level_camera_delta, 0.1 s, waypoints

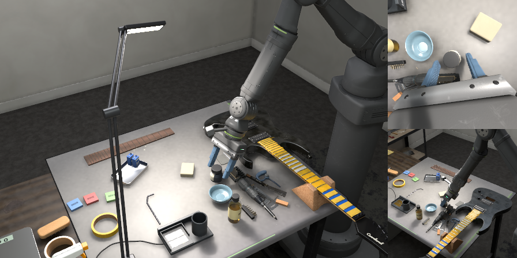R 70 926 1026, -35 90 -28, -62 0 78, 64. Camera 967, -1 59 80, 100 1 0

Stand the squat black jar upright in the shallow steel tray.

R496509498500501500500
